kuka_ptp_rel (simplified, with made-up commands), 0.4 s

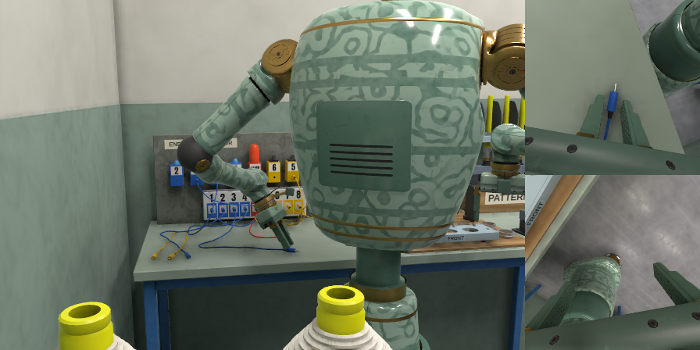R joints 37 50 -57 115 89 -110 90, 363 -241 133, 0 0 -100, 0 -100 0, 110. L joints -25 44 0 103 95 -77 -65, 235 326 27, 5 -51 -86, -99 -11 1, 24. Torso joints 414. Base. Camera -1039 -239 470, 88 45 -17, 45 -89 -1

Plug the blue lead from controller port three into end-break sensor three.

R: PTP_REL {A1 0.03, A2 -0.04, A3 -0.01, A4 -0.05, A5 0.01, A6 -0.02, A7 0.00}
L: PTP_REL {A1 0.91, A2 -1.02, A3 -0.97, A4 -1.71, A5 -0.81, A6 0.53, A7 -1.22}
